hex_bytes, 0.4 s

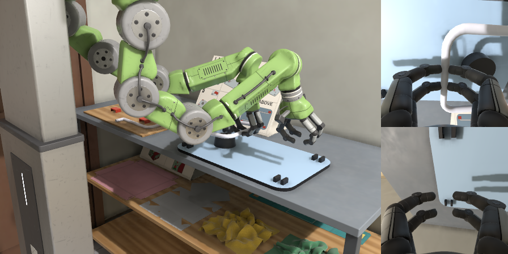R 342 408 1064, 32 94 11, -67 15 73, 29, tips 18 -22 130, 18 22 131, -18 22 131, -18 -22 131. L 185 444 1218, 0 100 1, -71 0 71, 8, tips 18 12 129, 18 -11 130, -18 -12 130, -18 12 129. Base. Camera 518, 0 32 95, 100 0 0

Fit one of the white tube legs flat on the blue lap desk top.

800800800800800800C4F8008008008008008008008008008008008008017EB936800800800FFF8008008008008137EE80081A7EA80080D809800800800
